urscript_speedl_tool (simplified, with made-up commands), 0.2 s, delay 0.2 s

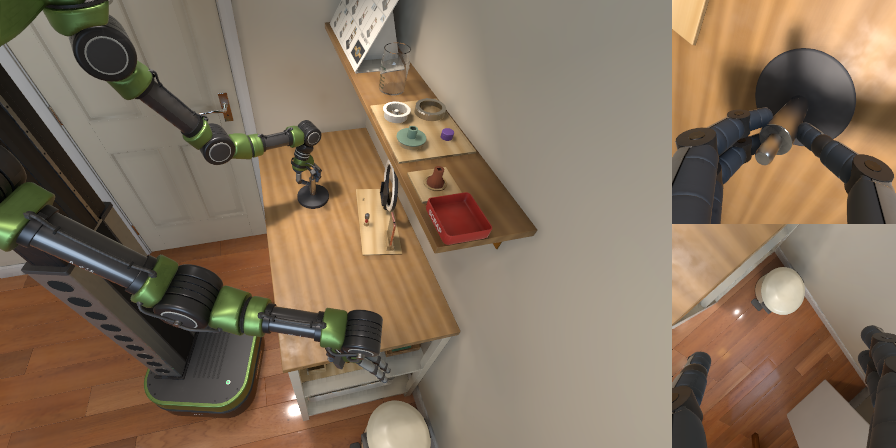R 64 883 275, 29 95 -5, 89 -29 -35, 126, tips 0 -75 146, 12 74 147, -12 74 147. L -90 991 1063, 26 95 15, -81 30 -50, 19, tips 0 19 145, 12 -18 146, -12 -17 146. Base. Camera 1917, 1 77 64, 100 -1 0

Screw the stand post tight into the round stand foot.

right: speedl(in_tool([0.000, 0.000, 0.000, 0.00, 0.00, 0.00]), a=5)
right: rq_move(0)
right: set_thumb([0.000, 0.000, 0.000])
right: set_index([0.000, 0.000, 0.000])
right: set_middle([0.000, 0.000, 0.000])
left: speedl(in_tool([-0.005, 0.002, 0.000, 0.00, 0.67, 2.15]), a=5)
left: rq_move(246)
left: set_thumb([0.000, 0.000, 0.000])
left: set_index([0.000, 0.000, 0.000])
left: set_middle([0.000, 0.000, 0.000])
set_base([0.000, 0.000, 0.00])
